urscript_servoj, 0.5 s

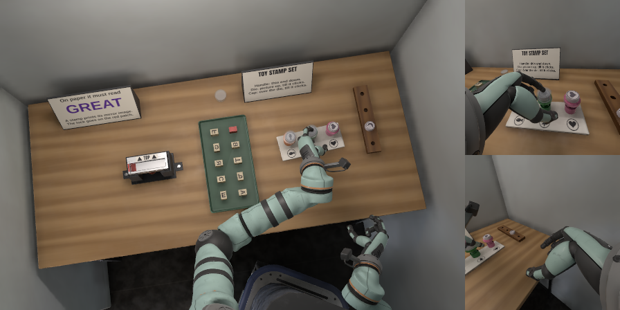R joints 8 6 -51 122 -5 -104 139, 376 -4 937, 51 50 -71, 70 -71 0, 32, tips 13 9 104, 12 70 106, 6 37 62. L joints 29 22 -36 91 11 -90 146, 563 165 875, 56 -29 -78, -49 -87 -2, 29, tips 13 -12 105, 17 -70 105, 5 -37 62. Torso joints 313. Base. Camera 173 244 2205, 20 9 -98, 35 -94 -2
servoj([0.1396, 0.0965, -0.8930, 2.1370, -0.0921, -1.8098, 2.4342]) # right
rq_move(154) # right
set_thumb([0.013, 0.009, 0.104]) # right
set_index([0.012, 0.070, 0.106]) # right
set_middle([0.006, 0.037, 0.062]) # right
servoj([0.5059, 0.3753, -0.6265, 1.5963, 0.1971, -1.5677, 2.5476]) # left
rq_move(162) # left
set_thumb([0.013, -0.012, 0.105]) # left
set_index([0.017, -0.070, 0.105]) # left
set_middle([0.005, -0.037, 0.062]) # left
set_torso([0.313])
set_base([0.000, 0.000, 0.0000])

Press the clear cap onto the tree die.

servoj([0.1380, 0.0942, -0.8943, 2.1446, -0.0928, -1.8161, 2.4318]) # right
rq_move(153) # right
set_index([0.013, 0.070, 0.106]) # right
servoj([0.4891, 0.3860, -0.5672, 1.7163, 0.2969, -1.6859, 2.5146]) # left
rq_move(172) # left
set_thumb([0.012, -0.011, 0.105]) # left
set_index([0.011, -0.064, 0.105]) # left
set_middle([0.005, -0.037, 0.061]) # left
set_torso([0.312])
